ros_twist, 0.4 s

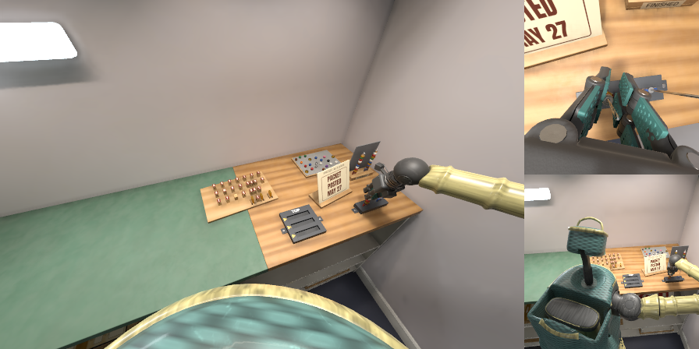R 693 -385 94, 40 3 -91, 7 -100 0, 15. Base. Camera 132 11 670, 73 10 -68, 14 -99 0

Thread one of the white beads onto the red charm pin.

twist: {linear: {x: 0.001, y: 0.001, z: -0.002}, angular: {x: 0.00, y: 0.00, z: 0.00}}
gripper: {position: 0.030}
cmd_vel: {linear: {x: 0.000, y: 0.000}, angular: {z: 0.000}}
